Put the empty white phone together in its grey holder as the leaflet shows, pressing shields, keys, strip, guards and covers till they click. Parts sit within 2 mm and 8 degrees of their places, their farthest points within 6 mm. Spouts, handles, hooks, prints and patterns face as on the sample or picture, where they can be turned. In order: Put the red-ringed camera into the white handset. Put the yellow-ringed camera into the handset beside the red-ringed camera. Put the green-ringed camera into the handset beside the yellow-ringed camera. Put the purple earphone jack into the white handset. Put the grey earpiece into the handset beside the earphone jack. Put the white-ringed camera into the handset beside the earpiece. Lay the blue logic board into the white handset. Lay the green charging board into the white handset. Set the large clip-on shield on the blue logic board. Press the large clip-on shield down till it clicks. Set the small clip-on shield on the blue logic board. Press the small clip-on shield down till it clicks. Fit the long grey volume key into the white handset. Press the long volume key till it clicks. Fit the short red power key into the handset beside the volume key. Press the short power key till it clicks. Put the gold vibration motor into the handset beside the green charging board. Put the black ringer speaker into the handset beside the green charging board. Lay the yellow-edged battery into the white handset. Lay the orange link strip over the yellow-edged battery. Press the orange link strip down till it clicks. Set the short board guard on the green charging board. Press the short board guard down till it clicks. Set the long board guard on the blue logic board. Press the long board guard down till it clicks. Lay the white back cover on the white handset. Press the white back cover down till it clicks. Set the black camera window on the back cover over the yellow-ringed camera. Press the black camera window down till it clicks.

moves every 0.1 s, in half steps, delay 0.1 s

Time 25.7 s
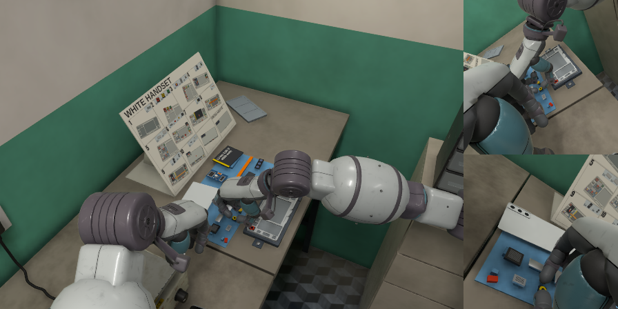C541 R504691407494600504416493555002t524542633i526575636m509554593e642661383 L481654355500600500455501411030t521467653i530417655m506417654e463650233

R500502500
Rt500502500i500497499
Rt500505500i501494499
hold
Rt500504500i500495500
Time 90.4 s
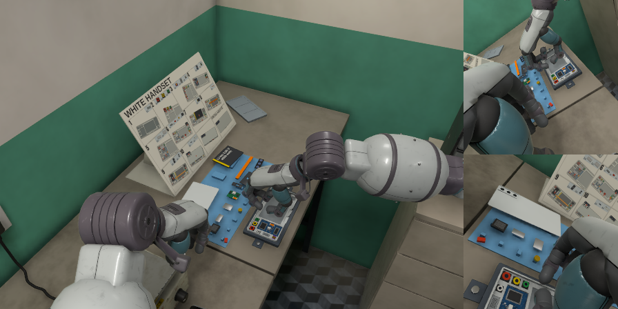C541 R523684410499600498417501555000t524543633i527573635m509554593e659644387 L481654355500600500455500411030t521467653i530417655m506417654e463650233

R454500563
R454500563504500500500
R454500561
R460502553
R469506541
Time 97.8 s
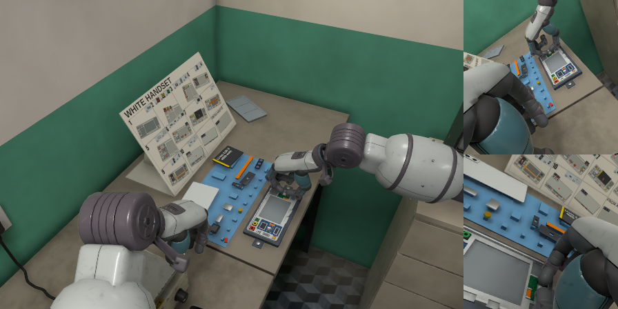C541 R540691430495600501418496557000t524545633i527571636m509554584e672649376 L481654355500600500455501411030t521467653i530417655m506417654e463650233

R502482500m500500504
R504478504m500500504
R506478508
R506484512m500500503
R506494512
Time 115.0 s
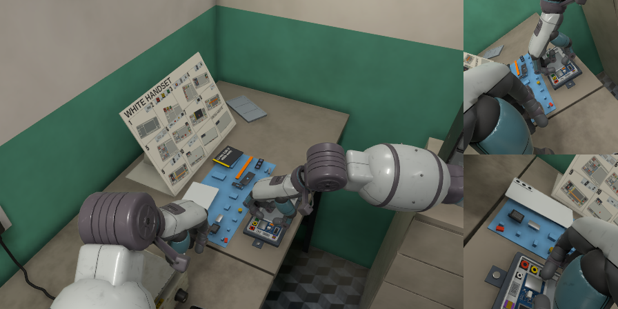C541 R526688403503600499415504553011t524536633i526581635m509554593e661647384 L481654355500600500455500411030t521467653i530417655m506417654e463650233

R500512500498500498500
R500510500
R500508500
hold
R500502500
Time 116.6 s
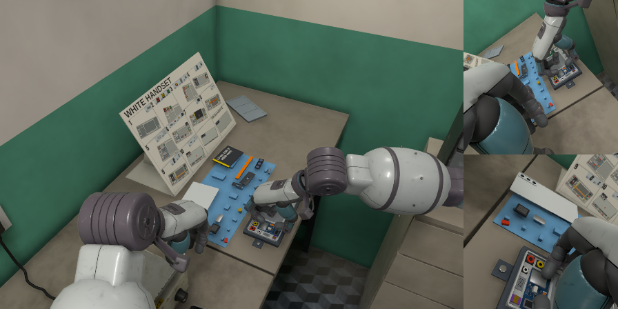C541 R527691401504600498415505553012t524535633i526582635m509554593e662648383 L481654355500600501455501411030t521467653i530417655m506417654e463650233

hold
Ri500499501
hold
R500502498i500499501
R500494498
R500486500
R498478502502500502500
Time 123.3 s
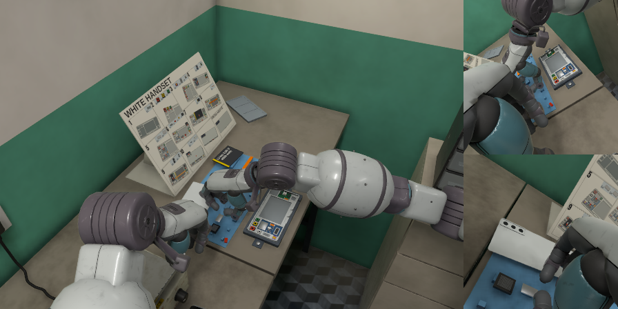C541 R496687410493600505416492554004t524541633i527575635m509554593e634661385 L481654355500600501455501411030t521467653i530417655m506417654e463650233

R494514492
R494512494
R494512494
R494512496
R496512496
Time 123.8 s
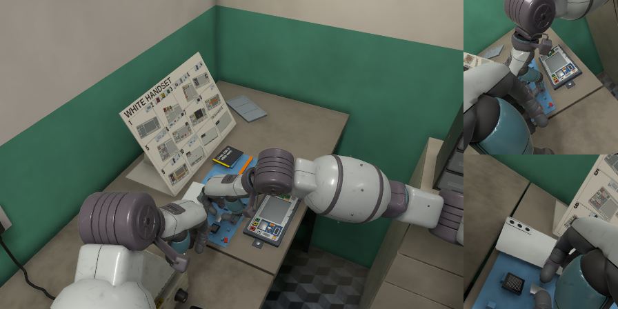C541 R494690408493600504416492554004t524541633i527575635m509554593e632663384 L481654355500600500455501411030t521467653i530417655m506417654e463650233

R498510498
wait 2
Rt500501500i500499500
Rt500504500i500496500
hold
Rt500504500i501496500
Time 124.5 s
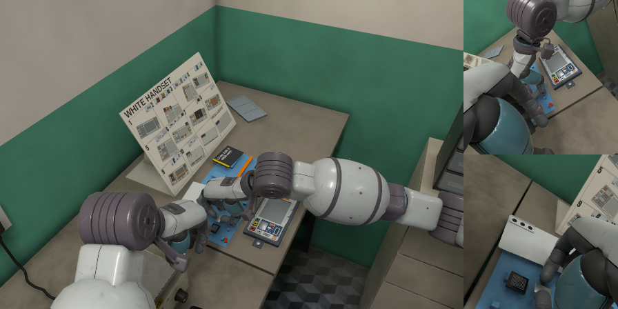C541 R494692408493600504416492554002t524542633i527574635m509554593e632664383 L481654355500600501455501411030t521467653i530417655m506417654e463650233

Rt500499500i500499500
Rt500501499i500498499m500500499
Rt500502498i500497498m500499496
hold
Rt501504499m500500496
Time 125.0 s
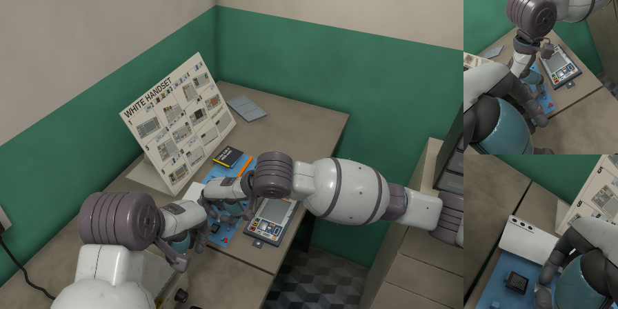C541 R494692408493600504416492554000t524543633i527572635m509554592e632664383 L481654355500600501455501411030t521467653i530417655m506417654e463650233

Rm500500496
Rm500500496
R500500500m500500496
R500492500
R504484500m500500497
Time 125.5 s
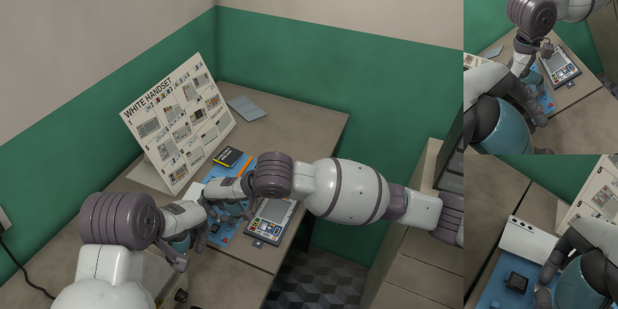C541 R494692408493600504416492554000t524544633i527572635m509554585e632664383 L481654355500600501455501411030t521467653i530417655m506417654e463650233

R516474496
R534470489t500503498m500501498
R558478484
R579492478
R593500473
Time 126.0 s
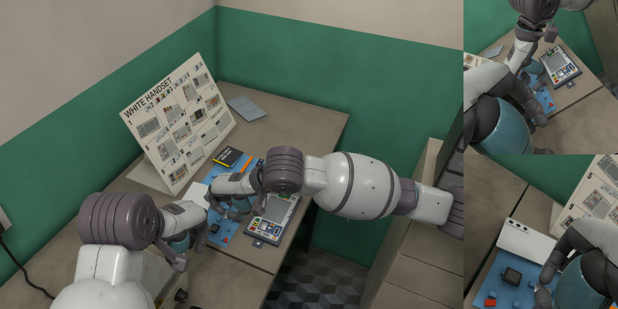C541 R501686406493600505417491554000t524543633i527572635m509555581e639660385 L481654355500600501455501411030t521467653i530417655m506417654e463650233

R595500471500500498500e597474475
R589500473e589486465
R581502476
R565508482
R548512487
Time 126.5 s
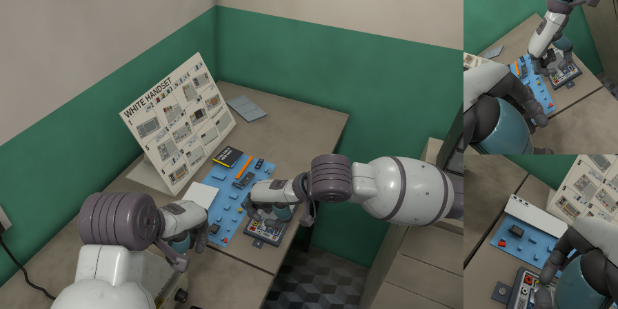C541 R524686399493600505417491554000t524543633i527572635m509555581e664654378 L481654355500600501455501411030t521467653i530417655m506417654e463650233

R526516493
R508514498
hold
R500504500
hold
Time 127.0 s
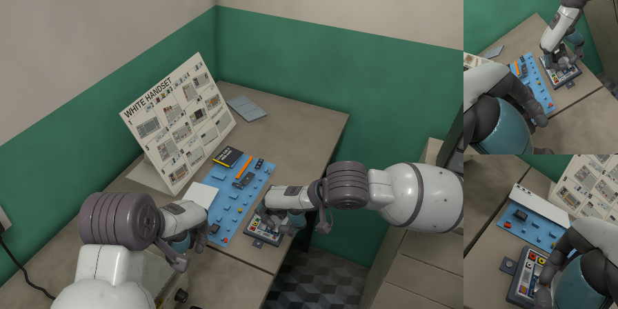C541 R531689398494600505417492555000t524543633i527572635m509555581e670653374 L481654355500600501455501411030t521467653i530417655m506417654e463650233

hold
hold
R500502500
R502506500
R502510500
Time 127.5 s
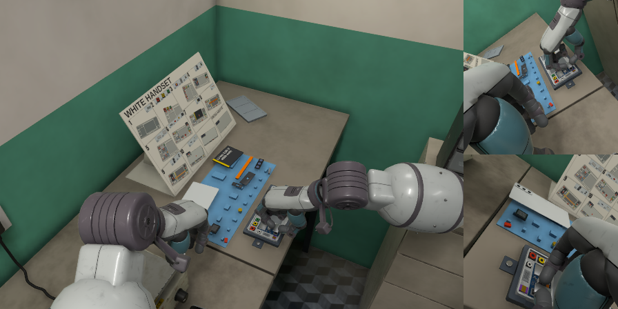C541 R531689398494600505417492555000t524543633i527572635m509555581e670653374 L481654355500600501455501411030t521467653i530417655m506417654e463650233

R502508500
R500506500
R500502500
hold
hold
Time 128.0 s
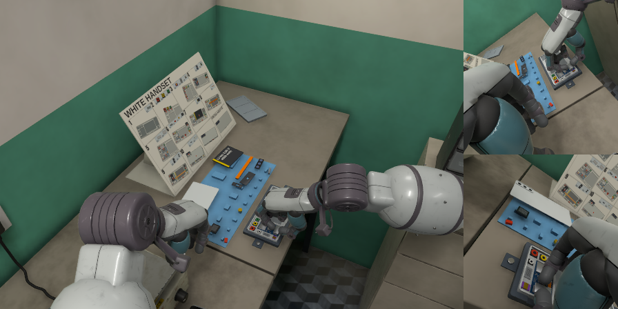C541 R531691398494600505417492555000t524543633i527572635m509555581e671654373 L481654355500600501455501411030t521467653i530417655m506417654e463650233

hold
Rt500501500i500499500
Rt500499500i500501500
hold
Rt500498500i500501500
Rt500499500i500501500
hold
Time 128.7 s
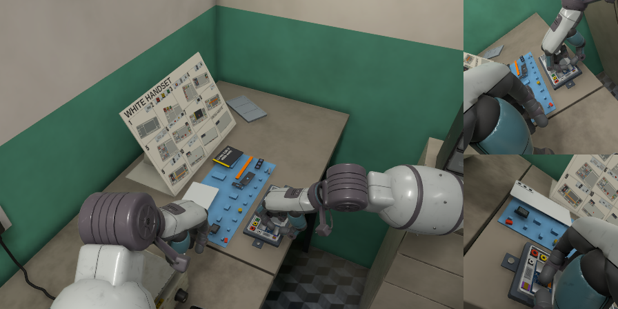C541 R531691398494600505417492555001t524542633i527573635m509555581e671654373 L481654355500600500455501411030t521467653i530417655m506417654e463650233

hold
R504498500498502498500
R508496498498502496500
R510496498496500494500m500500502
R512498498496498494500i500501500m500499507
R512502500496500494500m500500508
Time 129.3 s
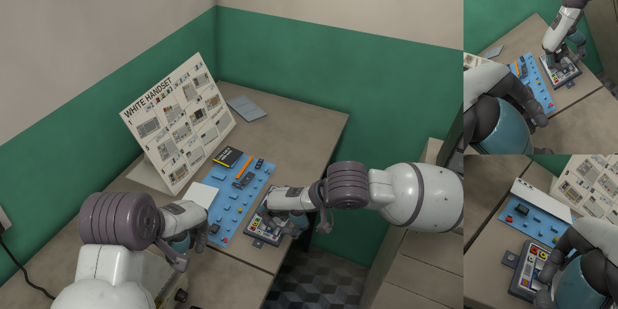C541 R533690397497600503417496555002t524542633i527574635m509555582e671653374 L481654355500600501455501411030t521467653i530417655m506417654e463650233

R512506500496500494500m500500507
R506508500m500500505
R502512500
R500516500
R500522500
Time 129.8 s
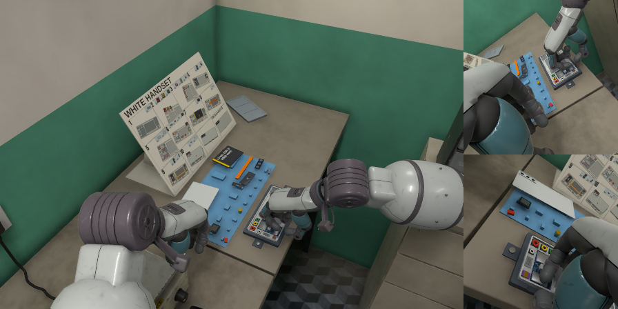C541 R535692397499600501416499555002t524542633i527574634m509554592e672651375 L481654355500600501455501411030t521467653i530417655m506417654e463650233

R500526500i499501502
R502528498
R502530498i499503504
R504532496i498504505
Ri498504506
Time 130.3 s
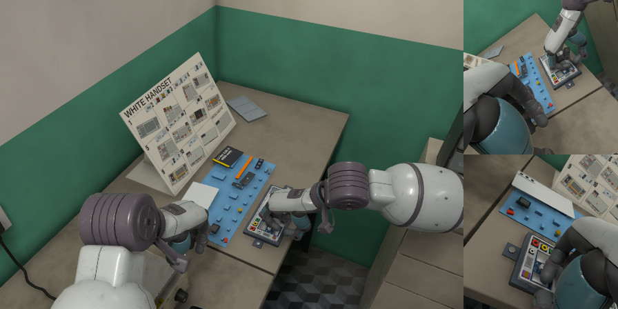C541 R535693398498600502417497555001t524542633i527572631m509554592e672652374 L481654355500600501455501411030t521467653i530417655m506417654e463650233

Ri498505507
Ri498505508
Ri498506509
hold
R502526498i498507509
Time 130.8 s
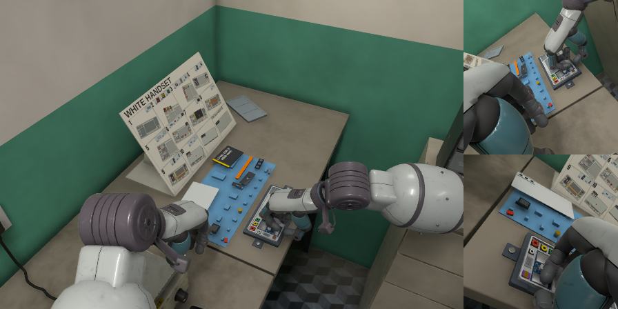C541 R535692397497600502417497555001t524542633i527572633m509554592e672652373 L481654355500600501455501411030t521467653i530417655m506417654e463650233

R502518498i497508509
R502510498
R502504498t500499500i497510508
R502494500t500496500i497514506
R500484504t500494500i497517504
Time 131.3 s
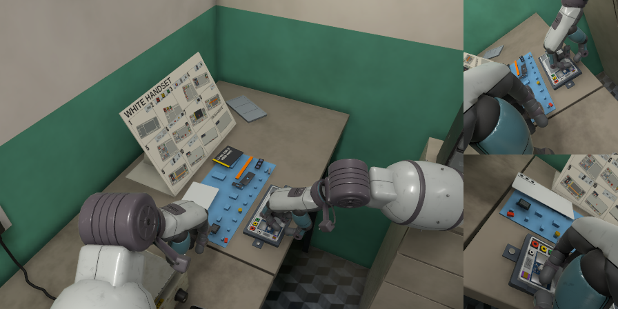C541 R535691397499600501417498555002t524542633i526574638m509554592e672651374 L481654355500600501455501411030t521467653i530417655m506417654e463650233

R500478516498506502500i498514502
R501476528496514508500i500502497
R503486538494522512500i501493495
R505494544494528516500i502492495
R505500546495532518500
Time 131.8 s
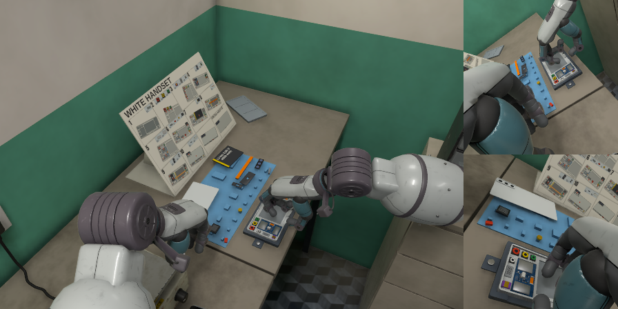C541 R535686403492600498424496564013t524536633i525584637m509554592e672653373 L481654355500600501455501411030t521467653i530417655m506417654e463650233

R505502544495532518500
R503500544495530518500i500499500
R503502544495530518500i500499500
R503502546495530518500
R503502544495532518500
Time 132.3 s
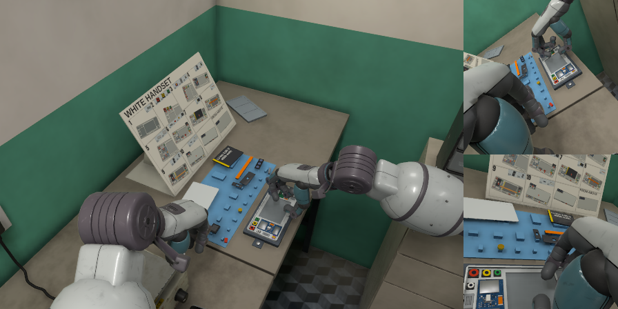C541 R536686415475597496446489584011t524536633i526581635m509554592e671665363 L481654355500600501455501411030t521467653i530417655m506417654e463650233

R503502544495532518500
R503502544495532518500e477540467
R503502544497530518500e475540469
R503500544497530518500e469542469
R503504542495530518500
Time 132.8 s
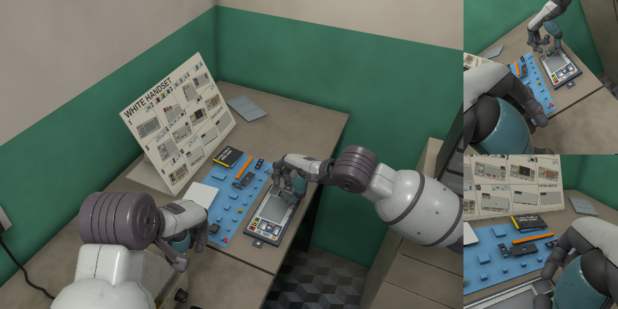C541 R536686427458591500473488596011t524536633i526581635m509554592e665676354 L481654355500600501455501411030t521467653i530417655m506417654e463650233

R503500542495532518500
R503504542495532518500
R503502542495532518500
R503502544495530518500
R503502544495530518500
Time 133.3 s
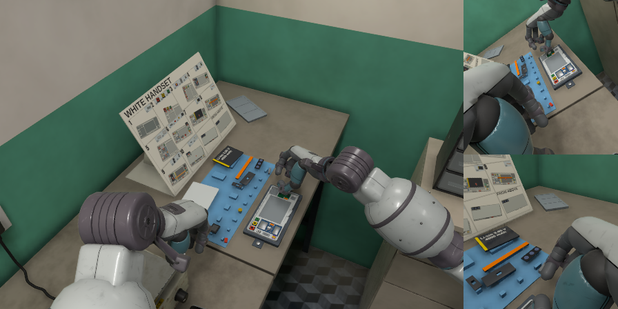C541 R536686438445583508503492600011t524536633i526581635m509554592e654687346 L481654355500600500455500411030t521467653i530417655m506417654e463650233

R501502542495532518500
R501504540494532516500
R501508540496528514500
R501512538496522512500e462514491
R501514524e480508495
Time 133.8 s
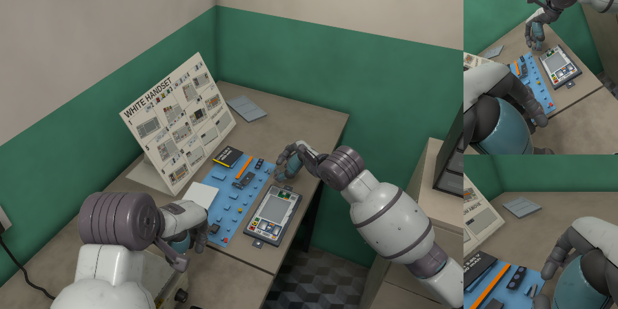C541 R536687450436574519529500596011t524536633i526581635m509554592e639695340 L481654355500600501455501411030t521467653i530417655m506417654e463650233

R500512510500504502500e492504494
R500510502e498504494
Re500500498
hold
hold
hold
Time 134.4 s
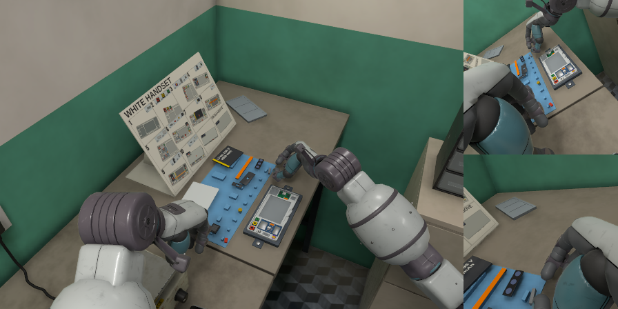C541 R536689452435573521532501595011t524536633i526581635m509554592e637696339 L481654355500600501455501411030t521467653i530417655m506417654e463650233

R496502500
R492504502
R490506502
R490506502
R490504502
R490504504
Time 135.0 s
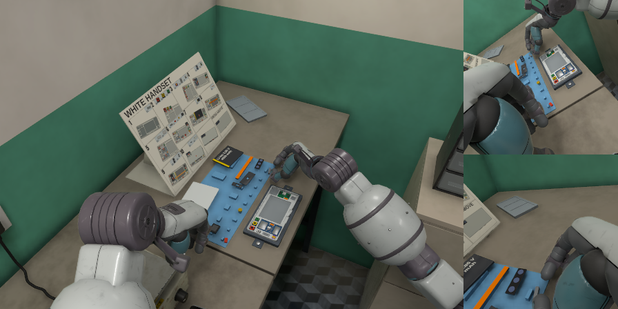C541 R534690452435573521532501595011t524536633i526581635m509554592e635697340 L481654355500600500455501411030t521467653i530417655m506417654e463650233

R490506504
R492508502
R492508500
R496508500
R498506502
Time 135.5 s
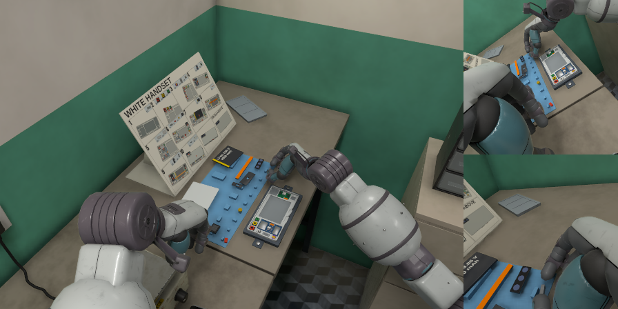C541 R531692453435573521532501595011t524536633i526581635m509554592e633697340 L481654355500600500455500411030t521467653i530417655m506417654e463650233

hold
hold
hold
Rt500502500i500497500
Rt500504500i500495500
hold
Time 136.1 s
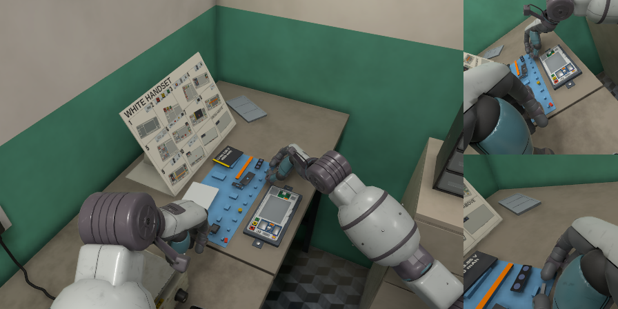C541 R531693453435573521532501595009t524537633i526579635m509554592e633697340 L481654355500600501455501411030t521467653i530417655m506417654e463650233

Ri500496500
Rt500498500i500499499
Rt501500499i501497498m500500499
Rt501501499i501497498m500499496
Rt501503499i501496499
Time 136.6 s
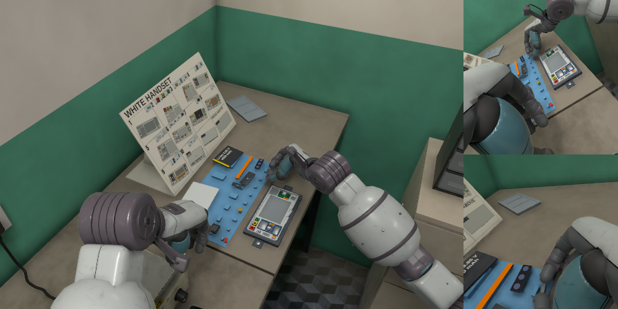C541 R531693453435573521532501595007t524537633i527576635m509554592e633697340 L481654355500600500455501411030t521467653i530417655m506417654e463650233

Rm500500496
Rt500504499m500500496
Rm500500496
R500498500m500500496
R500490500m500500497
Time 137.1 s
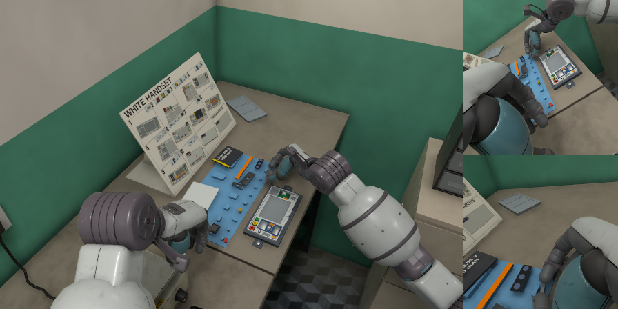C541 R531693453435573521532501595006t524537633i527575635m509553585e633697340 L481654355500600501455501411030t521467653i530417655m506417654e463650233

R500480496500498498500
R500470490500494490500m500501498
R497470482501492480500
R497476472501488472500e523474543
R497488466501484466500
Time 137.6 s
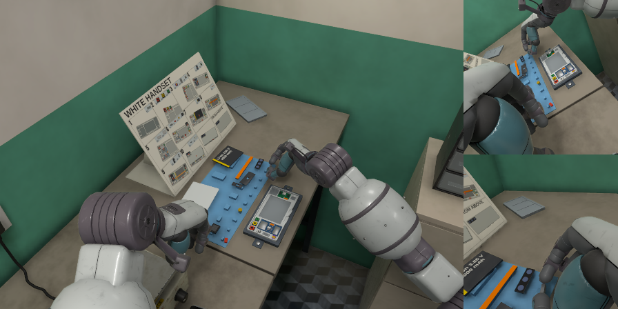C541 R531687451442579519528498596007t524537633i527575635m509554581e634695344 L481654355500600501455501411030t521467653i530417655m506417654e463650233

R497494462501482464500
R497498462501484464500
R497498460501484466500
R495498460501482466500
R495498462501482466500
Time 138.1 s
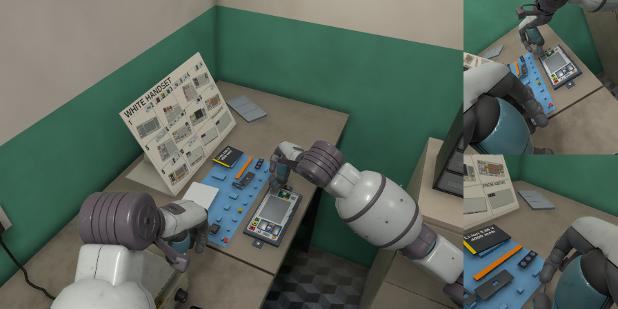C541 R532686440467593514512489599007t524537633i527575635m509554581e639688355 L481654355500600500455500411030t521467653i530417655m506417654e463650233

R497498462499484464500
R497498462499484464500
R495498462501484466500e497466544
R495500460501484466500
R497500460501484466500
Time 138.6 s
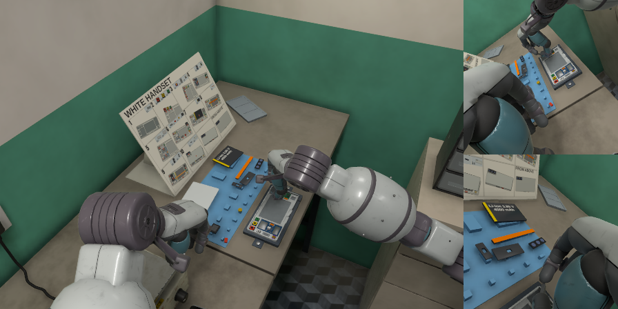C541 R532686430496599513493486599007t524537633i527575635m509554581e640680365 L481654355500600500455500411030t521467653i530417655m506417654e463650233

R497502460499484464500
R495500460499484464500
R495502460499484466500
R497504462501484468500
R497512464501488472500
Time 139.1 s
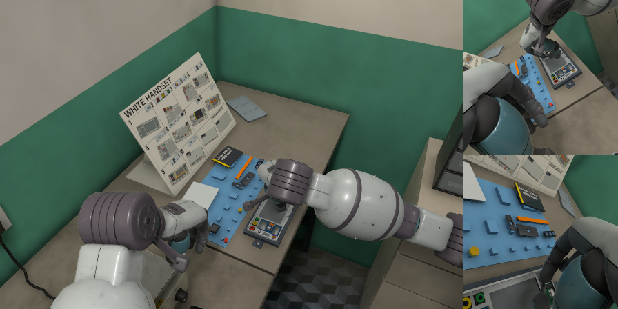C541 R532686420524596516474490596007t524537633i527575635m509554581e635673374 L481654355500600500455500411030t521467653i530417655m506417654e463650233

R499516472499492480500
R500516486
R500512496
hold
R500502500500500500500
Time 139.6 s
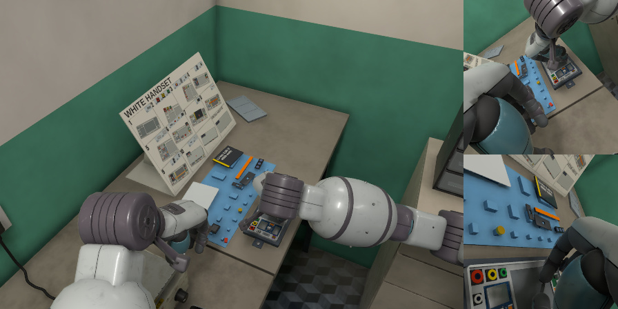C541 R533689415535592518469493595007t524537633i527575635m509554581e633672376 L481654355500600500455500411030t521467653i530417655m506417654e463650233

hold
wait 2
R498504500500500496500
R496508500500500494500
R496510500
R498508500
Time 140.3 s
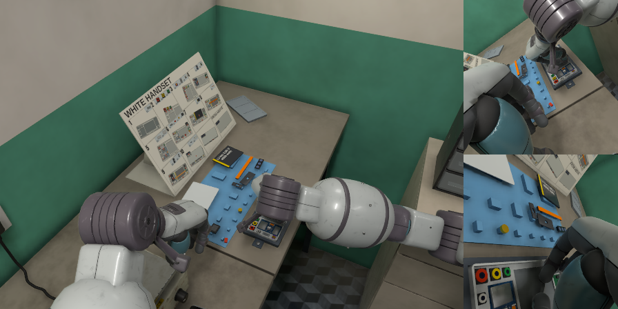C541 R532691415537591518468494595007t524537633i527575635m509554581e632672376 L481654355500600500455501411030t521467653i530417655m506417654e463650233

hold
hold
Ri500497499m500501499
Rt500501499i500499499m500501500
Rt500499500i500501500m500499500
